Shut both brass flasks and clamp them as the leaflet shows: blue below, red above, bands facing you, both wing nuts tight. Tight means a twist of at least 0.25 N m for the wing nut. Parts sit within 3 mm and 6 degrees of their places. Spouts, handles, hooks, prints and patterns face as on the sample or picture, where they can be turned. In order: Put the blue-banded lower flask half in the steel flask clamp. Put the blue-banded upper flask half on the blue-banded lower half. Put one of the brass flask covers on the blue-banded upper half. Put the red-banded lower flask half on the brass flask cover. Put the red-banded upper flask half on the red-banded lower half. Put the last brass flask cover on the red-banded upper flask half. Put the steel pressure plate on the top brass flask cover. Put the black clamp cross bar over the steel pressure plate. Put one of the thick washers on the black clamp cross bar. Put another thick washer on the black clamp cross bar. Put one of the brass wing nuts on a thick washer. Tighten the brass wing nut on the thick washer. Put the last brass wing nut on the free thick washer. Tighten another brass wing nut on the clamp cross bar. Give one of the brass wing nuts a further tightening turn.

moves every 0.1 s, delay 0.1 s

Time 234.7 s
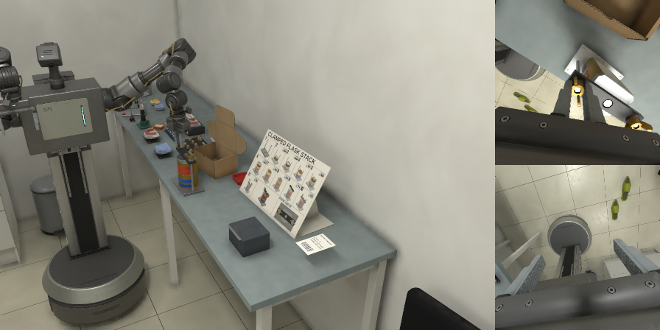C528 R281680658500600500411500455110e220616645 L426722712500600500569500427018e428630771

L500500500500560500500
L500500500500559500500
L500499500500550500500
L500499500500535500500
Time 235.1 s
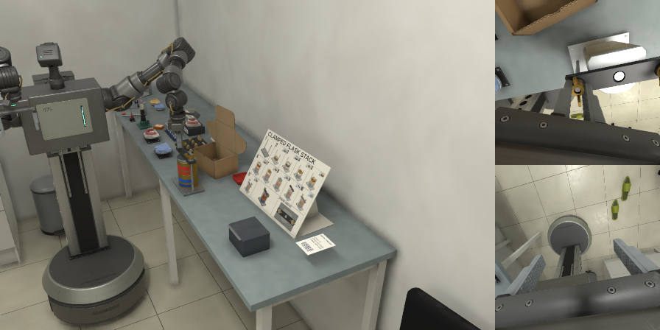C528 R281680658500600500411500455110e220616645 L426722712500600500492500400018e427629770

L499499500500525500500
L500500500500492500500
L500500500500483500500
hold
